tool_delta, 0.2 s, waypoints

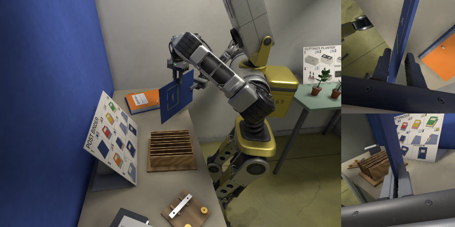R 111 556 1035, -63 1 -77, -77 0 63, 4. L 31 462 937, 0 100 0, -77 0 63, 26. Base. Camera 1540, -1 59 81, 100 2 0

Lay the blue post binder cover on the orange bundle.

R501500500500501500496 L501500466499500502500
